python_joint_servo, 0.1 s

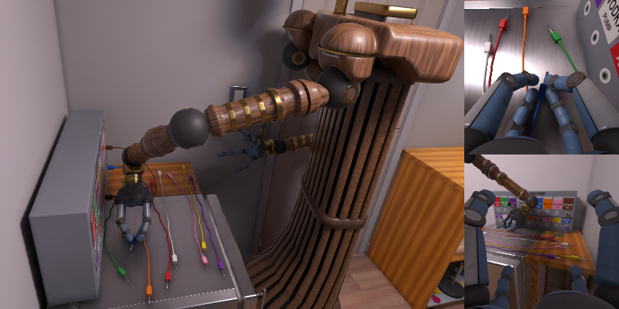R joints 5 -59 10 125 134 -52 3, 318 -181 155, 88 45 17, 44 -59 -68, 195, tips 0 -110 179, 109 0 179, 0 109 179, -109 0 179. L joints 20 79 -123 76 72 -99 -62, 671 285 28, -12 71 -70, 62 60 51, 21, tips 0 19 179, 20 0 180, 1 -21 180, -22 1 180. Torso joints 444. Base. Camera 485 1170 810, -11 -88 -45, -99 7 10
right.servo_j([0.084, -1.033, 0.170, 2.187, 2.344, -0.905, 0.055])
right.gripper.move(0.195)
right.move_thumb(0.000, -0.110, 0.179)
right.move_index(0.109, 0.000, 0.179)
right.move_middle(0.000, 0.109, 0.179)
right.move_ring(-0.109, 0.000, 0.179)
left.servo_j([0.352, 1.379, -2.155, 1.328, 1.248, -1.725, -1.074])
left.gripper.move(0.021)
left.move_thumb(0.000, 0.019, 0.179)
left.move_index(0.020, 0.000, 0.180)
left.move_middle(0.001, -0.021, 0.180)
left.move_ring(-0.022, 0.001, 0.180)
torso.move(0.444)
base.move(0.000, 0.000, 0.000)

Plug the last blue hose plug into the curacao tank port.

left.servo_j([0.348, 1.375, -2.155, 1.324, 1.246, -1.725, -1.073])
left.gripper.move(0.008)
left.move_thumb(0.000, 0.013, 0.176)
left.move_index(0.010, 0.000, 0.175)
left.move_middle(0.000, -0.010, 0.175)
left.move_ring(-0.011, 0.000, 0.175)
